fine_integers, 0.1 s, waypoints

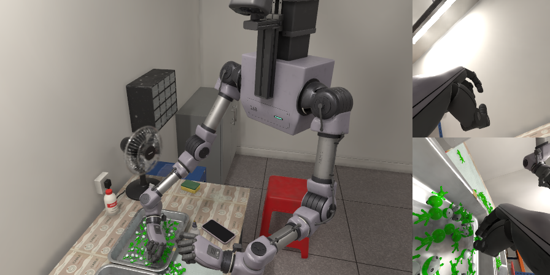R 531 -172 777, 58 15 -80, -7 99 13, 8, tips 15 33 125, 21 57 126, 5 55 125, -12 42 58, -28 39 52. L 558 98 1062, 56 -71 -42, -32 29 -90, 14, tips 15 -26 108, 23 -67 110, 5 -44 74, -11 -40 66, -27 -38 59. Base. Camera 913 704 1797, -55 -71 -45, -79 62 -2
53090,-17234,77726,-343,25079,1987,759,1491,3332,12466,2132,5728,12587,500,5454,12470,-1165,4194,5780,-2758,3950,5236,55794,9768,106207,-8725,22499,-14655,1393,1521,-2621,10839,2266,-6652,10981,500,-4377,7414,-1132,-4018,6575,-2704,-3757,5930,0,0,0

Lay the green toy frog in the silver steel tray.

53064,-17221,77689,-342,25089,1983,951,1491,3232,12466,2132,5828,12587,500,5554,12470,-1142,4101,5843,-2735,3957,5229,55756,9779,106209,-8616,22502,-14759,1390,1520,-2567,10836,2267,-6611,10984,500,-4386,7364,-1145,-3990,6476,-2705,-3756,5939,41,30,3
